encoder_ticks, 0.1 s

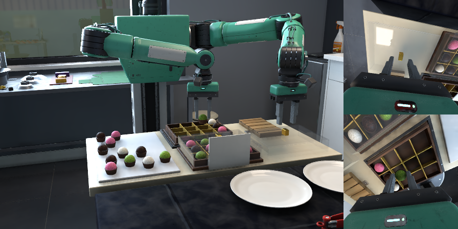R joints 93 2 -101 91 -87 79 -75, 509 119 842, 0 1 -100, -29 -96 -1, 33. L joints 100 46 -112 80 100 -77 34, 682 358 854, 0 0 -100, 5 -100 0, 40. Torso joints 541. Base. Camera 1707 -236 1205, -94 19 -28, 20 98 -2
3110,2075,902,3082,1056,2946,1192,33,3188,2576,776,2956,3181,1174,2434,40,541,0,0,2048

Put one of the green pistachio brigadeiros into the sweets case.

3093,2062,890,3076,1040,2933,1202,30,3188,2576,776,2956,3181,1174,2434,40,541,0,0,2048
